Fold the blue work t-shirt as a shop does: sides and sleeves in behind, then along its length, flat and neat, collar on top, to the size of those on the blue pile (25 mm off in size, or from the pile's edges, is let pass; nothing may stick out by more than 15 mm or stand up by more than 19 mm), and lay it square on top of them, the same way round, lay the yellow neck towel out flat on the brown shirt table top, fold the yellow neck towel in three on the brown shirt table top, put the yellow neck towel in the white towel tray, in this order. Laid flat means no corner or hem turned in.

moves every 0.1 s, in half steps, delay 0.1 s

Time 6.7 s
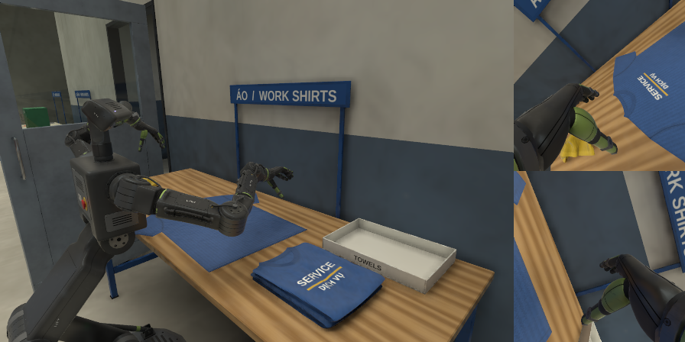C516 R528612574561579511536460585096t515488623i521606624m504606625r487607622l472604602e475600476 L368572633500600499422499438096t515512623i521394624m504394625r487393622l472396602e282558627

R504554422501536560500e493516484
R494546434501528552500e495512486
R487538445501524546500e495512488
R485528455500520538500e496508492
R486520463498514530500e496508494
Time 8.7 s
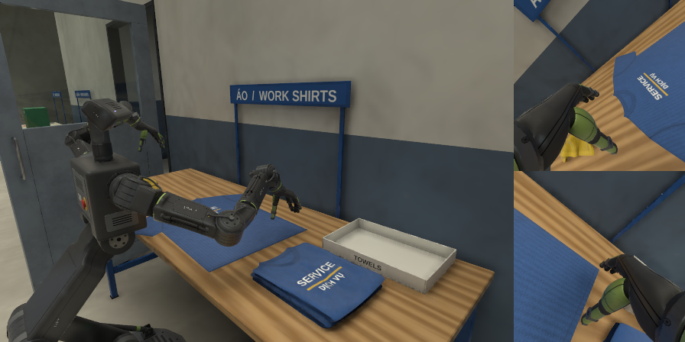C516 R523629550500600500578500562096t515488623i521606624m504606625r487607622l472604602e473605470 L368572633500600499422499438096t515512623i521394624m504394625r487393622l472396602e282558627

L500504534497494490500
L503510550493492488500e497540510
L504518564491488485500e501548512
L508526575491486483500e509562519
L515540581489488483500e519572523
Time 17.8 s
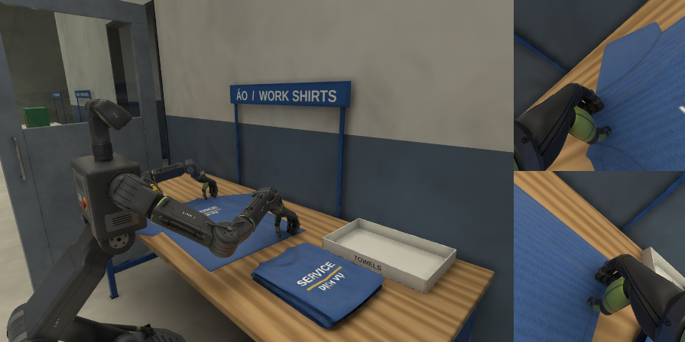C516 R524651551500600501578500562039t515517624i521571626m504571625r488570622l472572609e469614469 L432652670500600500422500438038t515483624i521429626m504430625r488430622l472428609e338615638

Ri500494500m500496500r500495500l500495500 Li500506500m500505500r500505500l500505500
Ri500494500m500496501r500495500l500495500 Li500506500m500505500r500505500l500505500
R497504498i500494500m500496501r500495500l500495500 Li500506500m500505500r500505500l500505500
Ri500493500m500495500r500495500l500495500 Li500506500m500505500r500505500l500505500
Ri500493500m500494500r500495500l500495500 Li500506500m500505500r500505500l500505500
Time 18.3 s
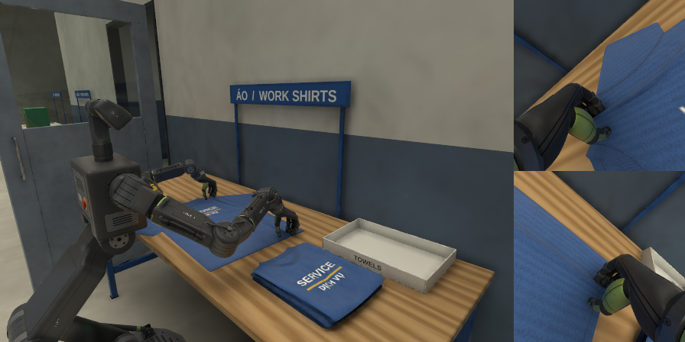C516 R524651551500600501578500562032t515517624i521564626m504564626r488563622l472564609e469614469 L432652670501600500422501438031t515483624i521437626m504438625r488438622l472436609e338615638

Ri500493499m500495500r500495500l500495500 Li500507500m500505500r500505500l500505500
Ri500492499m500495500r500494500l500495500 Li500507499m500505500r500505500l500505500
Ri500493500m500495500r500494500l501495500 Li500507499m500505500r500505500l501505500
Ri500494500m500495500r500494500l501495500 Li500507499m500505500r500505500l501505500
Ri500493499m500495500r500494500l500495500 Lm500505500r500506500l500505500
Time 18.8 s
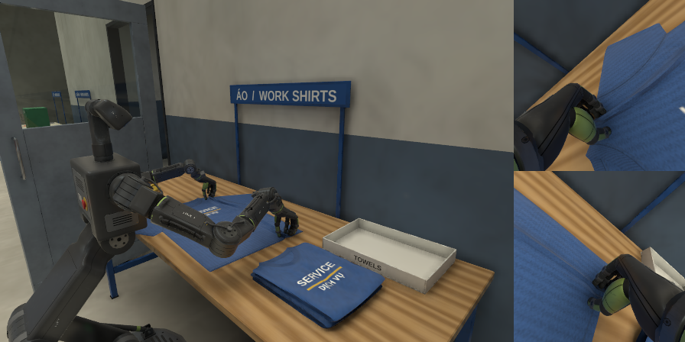C516 R524651551500600501578500562023t515517624i521554626m504556625r488554622l472556609e469614469 L432652670501600500422501438022t515483624i521447626m504446625r488445622l472444609e338615638

Ri500494498m500495500r500494500l500495500 Li500505499m500505500r500506500l500505500
Rm500495500 Lt500496500i500502499m500503500
Rm500495500 Lt501479497i499508497m500503498
Rt501520497i499494498m500498499 Lt503464490i498515493m500507496
Rt502535491i498487494m500495496 Lt504457483i497518490m501510494
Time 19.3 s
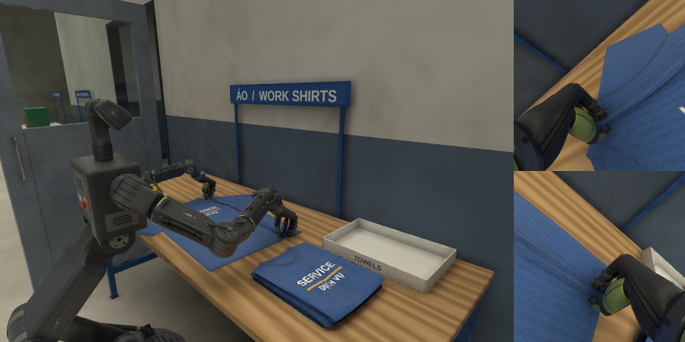C516 R524651551500600501578500562015t515517624i521547624m504548625r488547622l472549609e469614469 L432652670500600500422500438011t515479624i521455624m504452625r488453622l472451609e338615638

Rt504543484i497482491m501492495 Lt504464485m501510496
Rt504538484i497482490m501491495
Rm500490496 Lt504464484
R498502499t504537484 Lt504463483i497518490
Rt504537483
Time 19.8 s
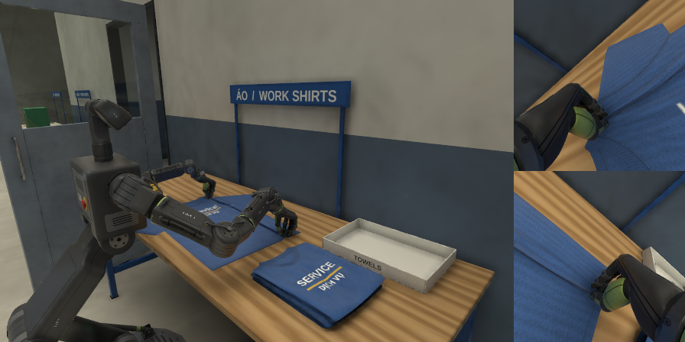C516 R524652551499600500578500562001t515530624i521546624m505546624r488546622l472549609e469614469 L431652670500600500422500438000t516469624i521454624m505455624r488453622l472451609e338615638

Rt504538483
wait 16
R498496499 L498494499
R495488496 L495486496
R493478492 L492476497m500509495
R490466490 L488466493
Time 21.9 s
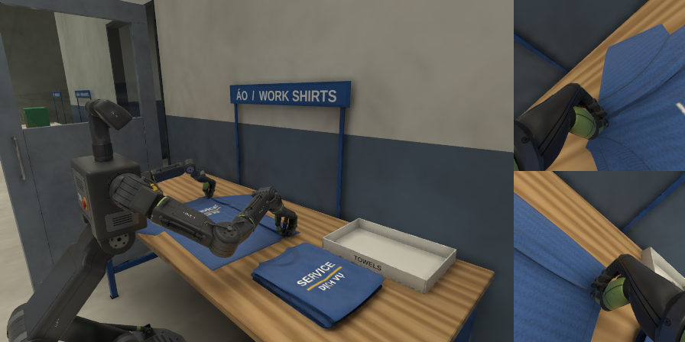C516 R524651550499600500578500562001t516531624i522547625m506547625r488546622l472549609e469614469 L431651669500600500422500438000t516469624i521453624m505455625r488453622l472451609e337614638

R487458487 L486458489
R486456486 L484456488
R484458485 L481458488
R482460484 L480460484e485480509
R478460483 L478460483
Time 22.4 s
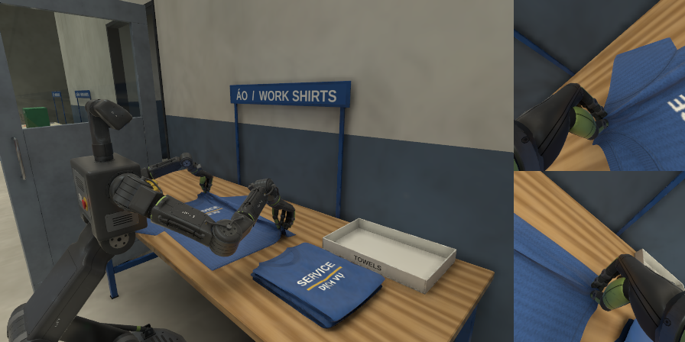C516 R521641547500600500578500562001t516531624i522547625m506547626r488546622l472549609e470610465 L428641667501600500422501437000t516469624i521453624m506455625r488453622l472451609e334611640

R476460481 L476460481
R473462479 L473462479
R475464477 L473464479
R475468480 L475468480
R478472480 L476472481
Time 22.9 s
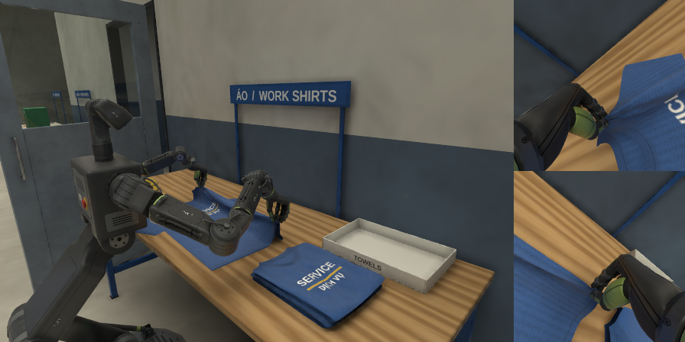C516 R514631542500600501578500562001t516531624i522547625m506547626r488546622l472549609e470607459 L421631662501600500422501437000t516469624i521453624m506455625r488453622l472451609e329607642

R481480485500498500500 L481480485
R486486489 L486486489
R494492495500500500500
hold
R498498499
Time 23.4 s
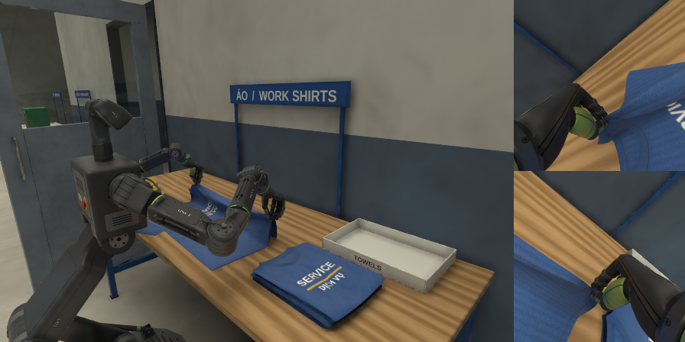C516 R510627539500600501578500563001t516531624i522547625m506547626r488546622l472549609e469605455 L417627659501600500422501437000t516469624i521453624m506455625r488453622l472451609e326605642

hold
hold
hold
hold
hold
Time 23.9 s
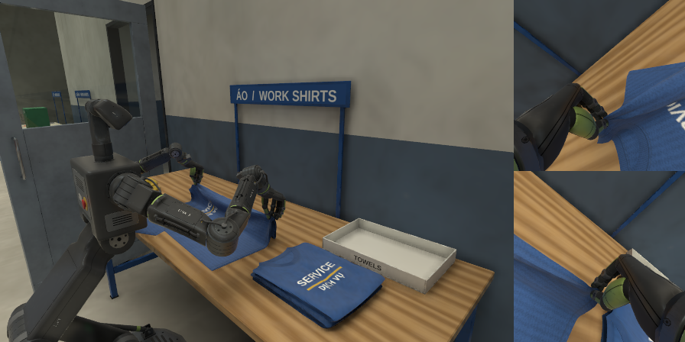C516 R510627539500600500578500563001t516531624i522547625m506547626r488546622l472549609e469605455 L417627659500600500422500437000t516469624i521453624m506455625r488453622l472451609e326605642

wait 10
R495492496 L492492497
R489486491 L489486491
R484478485 L483478486
R478472480 L476470481
R472464478 L472464478
R469460475 L469462475
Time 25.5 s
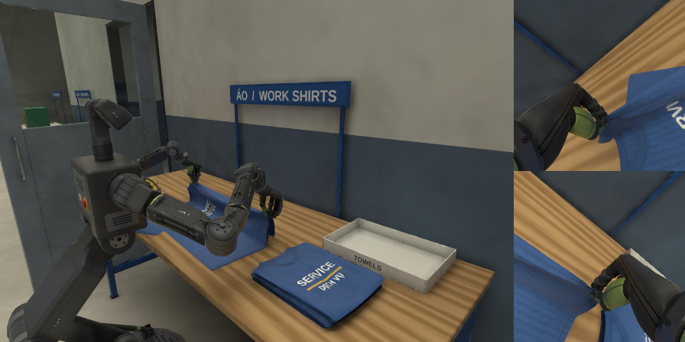C516 R507623536500600500578500563001t516531624i522547625m506547626r488546622l472549609e469603453 L414623656501600500422501437000t516469624i521453624m506455625r488453622l472451609e323604642

R467460474 L467462474
R467460474 L469460475
R469462475 L469460475
R470462474 L467460474
R468460472 L467462474
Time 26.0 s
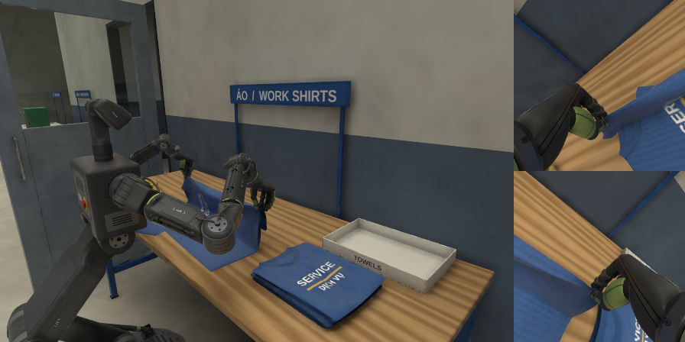C516 R499613530500600501578499562001t516531624i522547625m506547626r488546622l472549609e467598447 L406613650501600500422501437000t516469624i521453624m506455625r488453622l472451609e318599643

R467460474 L469460475
R469460475 L469460475
R469460475 L467460474
R470460474 L467462474
R470460474 L469460475500502500500
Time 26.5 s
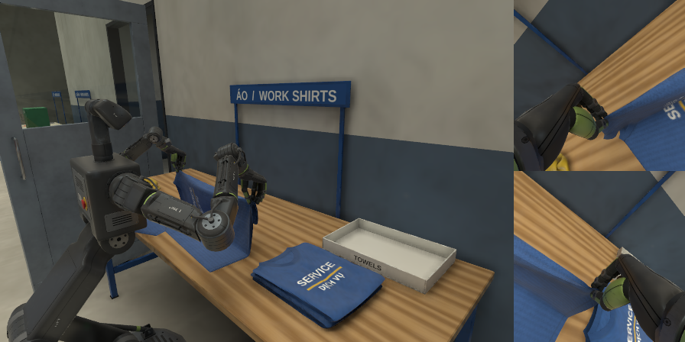C516 R491602523500600501578500562001t516531624i522547625m506547626r488546622l472549609e466593442 L397602643501600500422501437000t516469624i521453624m506455625r488453622l472451609e314594644

R470464476 L471464479e482470501
R473468479e494480488 L474468482e479466501
R480476484 L480476484e487478500
R487484490 L486484489e498486499
hold
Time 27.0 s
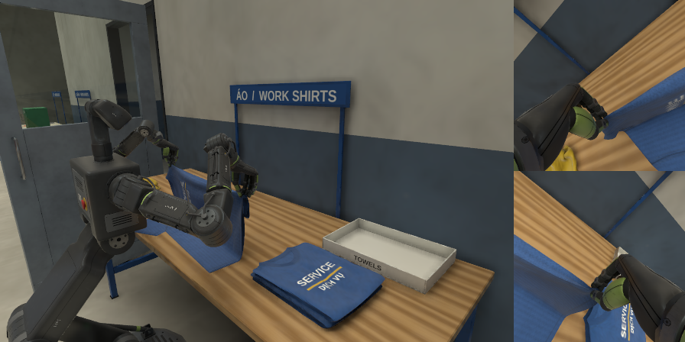C516 R484594517500600501578500562001t516531624i522547625m506547626r488546622l472549609e465588438 L390594638501600501422501438000t516469624i521453624m506455625r488453622l472451609e310588644

hold
hold
R498498499 L498498499
hold
hold
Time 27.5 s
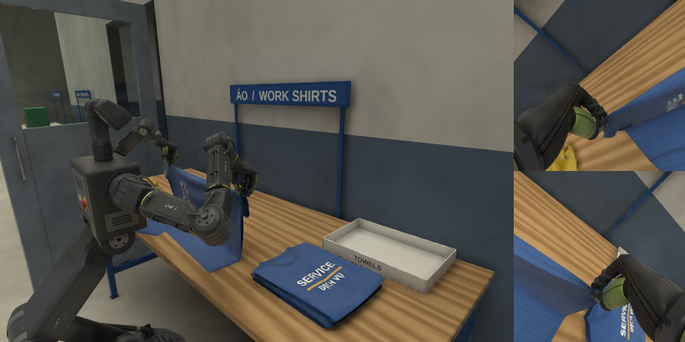C516 R483593517500600500578500562001t516531624i522547625m506547626r488546622l472549609e465587438 L390593637500600500422500438000t516469624i521453624m506455625r488453622l472451609e310587644

hold
hold
hold
hold
hold
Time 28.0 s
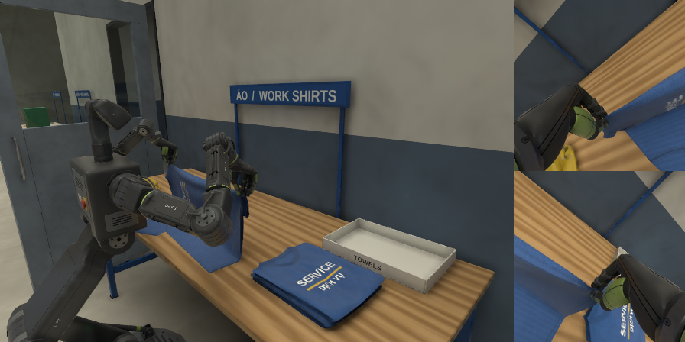C516 R483593517500600501578500562001t516531624i522547625m506547626r488546622l472549609e465587438 L390593637500600500422501438000t516469624i521453624m506455625r488453622l472451609e310587644

hold
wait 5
R502504501 L502504501499500502500
R505512504499500502500 L503512502
R511522509 L508522506499500502500
R517528514498500503500 L513530513498500503500
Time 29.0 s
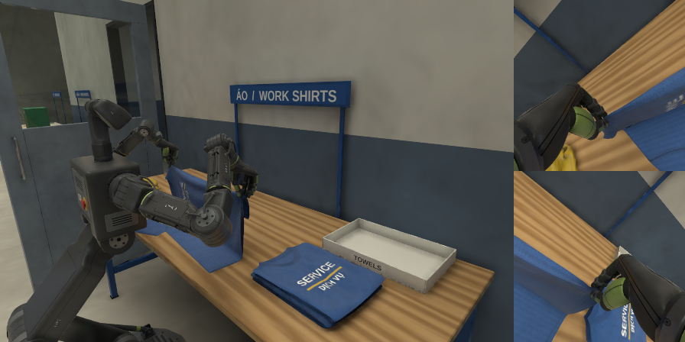C516 R484595518499600500578501562001t516531624i522547625m506547626r488546622l472549609e465588438 L390595638500600500422500438000t516469624i521453624m506455625r488453622l472451609e310588644

R525530520496500505500 L522532520496500505500
R530530526495500506500 L531530525495500506500
R535530527495500506500 L535530527495500506500
R535532527495500506500 L535530527496500505500
R531534525495500503500 L531532525496500505500
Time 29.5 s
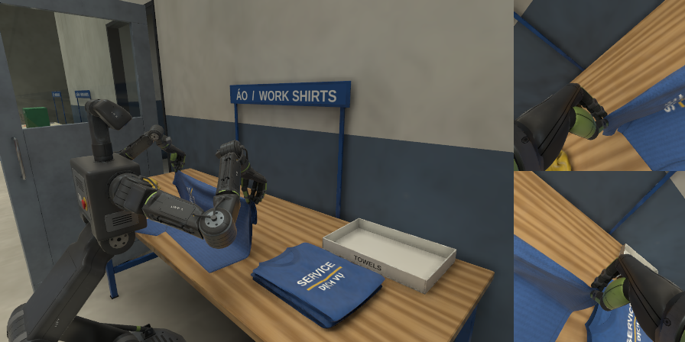C516 R492604524494600496578507562001t516531624i522547625m506547626r488546622l472549609e468593445 L398604644494600495422493438000t516469624i521453624m506455625r488453622l472451609e315592644

R530534524495500503500 L529534525496500505500
R528534522496500505500 L529536525496498505500
R529534525496500505500 L529536525496500505500
R530536524496500505500 L530536524496500505500
R528536522496500505500 L528536522496500505500
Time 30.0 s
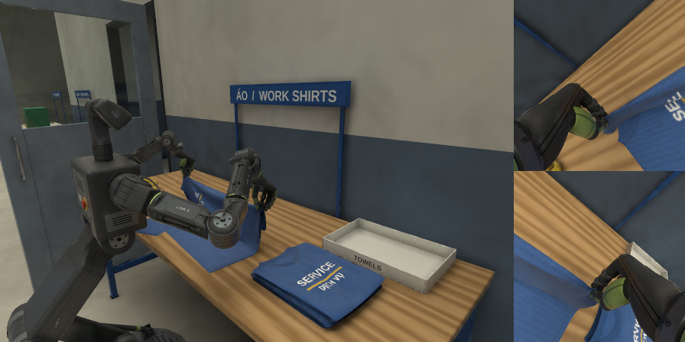C516 R500614531489599491577514562001t516531624i522547625m506547625r488546622l472549609e471597453 L406614651489599491422486439000t516469624i521453624m506455625r488453622l472451609e323596644

R528536522496500505500 L528534522496500505500
R529534525496500505500 L529534525496500505500
R531532525496500505500 L531532525496500505500
R531532525496500505500 L531532525496500505500
R533530526496500505500 L533530526498500503500
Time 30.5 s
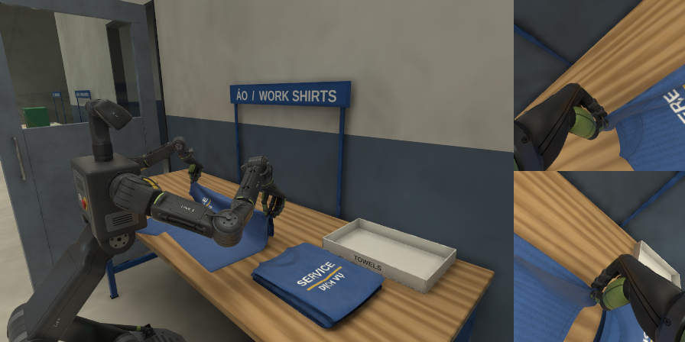C516 R509624537484598487576521561001t516531624i522547625m506547625r488546622l472549609e472601462 L415624657484598487423479439000t516469624i521453624m506455625r488453622l472451609e331600644

R533528529496500505500 L533528529498500503500
R533526529496500505500 L533528529496500505500
R533528526495500503500 L533528526496500505500
R533530526498500503500 L533528526496500505500
R531530525498500503500 L531530525498500506500
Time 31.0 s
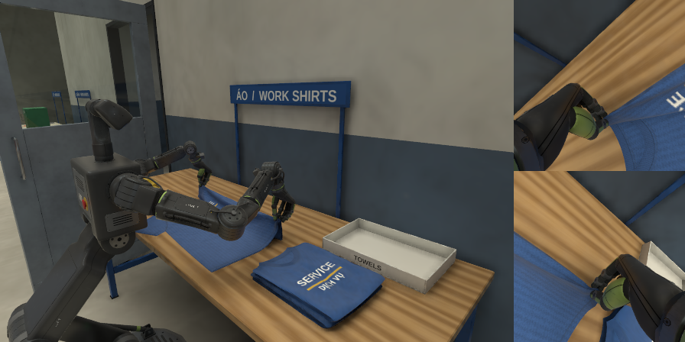C516 R518633545479596483575527560001t516531624i522547625m506547625r488546622l472549609e474603474 L424633665479596483424473440000t516469624i521453624m506455625r488453622l472451609e342601643

R531532525496500505500 L531532525499498504500
R530532526496500505500 L531534525498498503500
R529536525496500505500 L530536526496500505500
R527536524496500502500 L527536524496500505500
R524534519497500500500 L524532519
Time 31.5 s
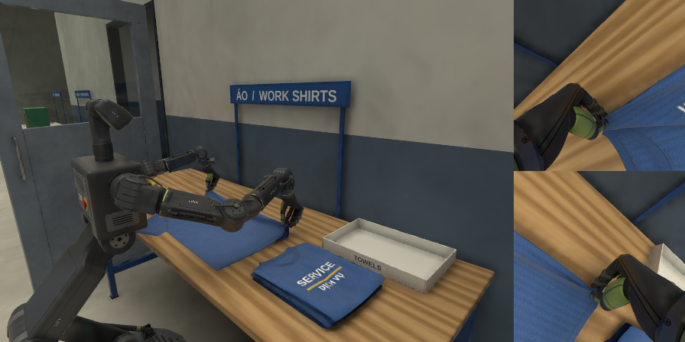C516 R527643552474594480574533559001t516531624i522547625m506547625r488546622l472549609e474602488 L433643672474594480426467441000t516469624i521453624m506455625r488453622l472451609e356601639

R519528515499500502500 L519530515500500500500
R513520510 L513520510
R507514508 L508514506500500500500
R503506502 L503506502
hold
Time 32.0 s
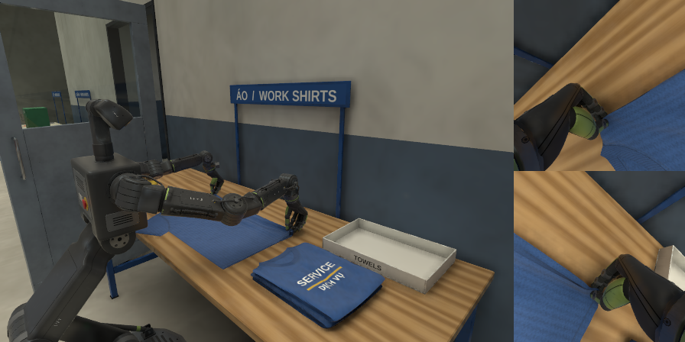C516 R531649556473594479573534559001t516531624i522547625m506547625r488546622l472549609e473601498 L437649675473594478427466441000t516469624i521453624m506455625r488453622l472451609e364600636

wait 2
R497498498
hold
Rt503533486i497484492m499493495r500503500l499502500 Lt503468486i498515492m499505496r500497500l499498501
Rt501515495i499505501m498508500r499514502l496512502 Lt501486495i500497500m498489501r499489501l498491502
Rt500493500i501525503m499521501r499525502l499526501 Lt499508500i500476502m499475503r498471502l499474501
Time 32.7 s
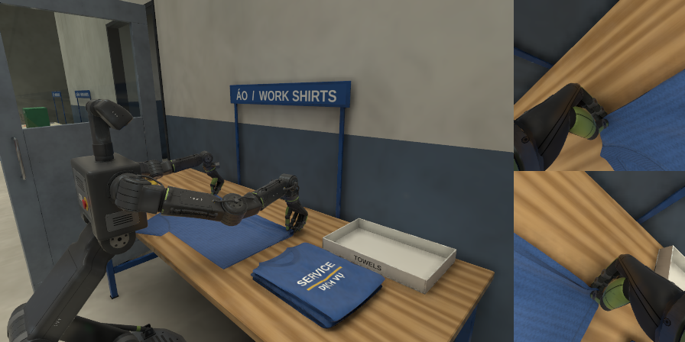C516 R531649556473594479573534559001t515531624i522547625m505547625r488548622l472550609e473601498 L438649675474594479426466441000t516468624i521453625m504455624r488451622l472449610e365600636

Rt499483501i500531502m500528501r499528499l501527500 Lt499518501i500473501m500470501r499469501l501472499
Rt499477501i499524498m500523499r501521499 Lt499523502i499477500m501477500r501480499
Rt500487501i499513498m500514499r501508498l502508498 Lt500513501i500487499r502493498l502491498
Rt500496500i499508498m500505500r501503499l501503499 Lt500504500
Rt500501500m500501500
